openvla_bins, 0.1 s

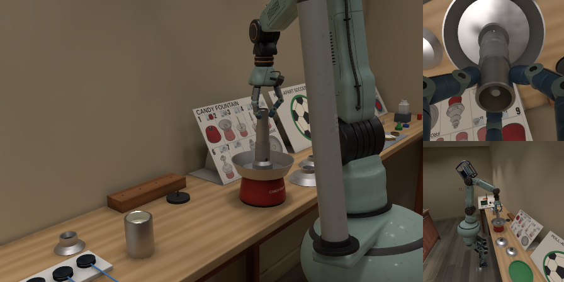R 164 -88 1321, 2 96 28, -100 -1 9, 35, tips 0 -23 146, 22 13 146, -22 14 146. Base. Camera 1369, -3 -96 -27

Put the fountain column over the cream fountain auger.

128 121 126 128 128 128 106 128 119 128 134 132 128 121 131 128 128 128 128
